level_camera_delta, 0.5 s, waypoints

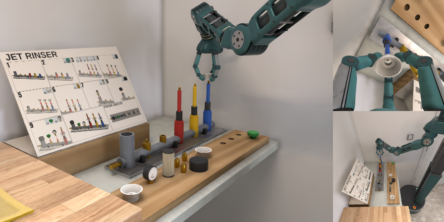R 164 177 1220, 0 100 -3, -56 -3 -83, 28, tips 0 -23 151, 19 11 151, -19 11 151. Base. Camera 382, 0 25 97, 100 0 0

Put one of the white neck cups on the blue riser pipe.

R500529500500500501485t500503499i496497498m503496498 B500500500
